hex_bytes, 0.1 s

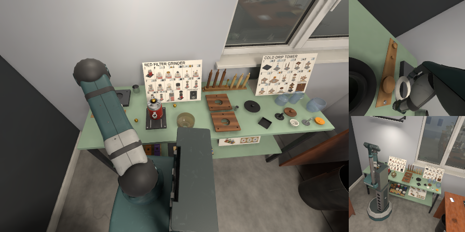R -405 792 647, 21 92 34, -84 0 54, 42, tips 15 7 125, 15 85 125, 7 43 68. Base. Head -86 54. Camera 861, 0 81 58, 100 0 0

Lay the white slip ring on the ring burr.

74E74877381B7FE849B91800800800800800800800800800800800800800800
